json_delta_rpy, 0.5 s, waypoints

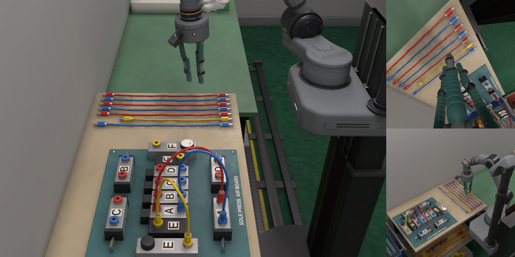R 443 -76 141, -9 -1 -100, -99 -10 9, 31. Base. Camera 453 1187 853, 0 -81 -59, -100 0 1

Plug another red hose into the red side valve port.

{"arm": {"position": {"x": 0.7, "y": 1.9, "z": -0.5}, "rotation": {"roll": -0.2, "pitch": 0.1, "yaw": 0.1}}, "base": {"forward": -0.1, "left": -9.4, "turn_left": 0.0}}
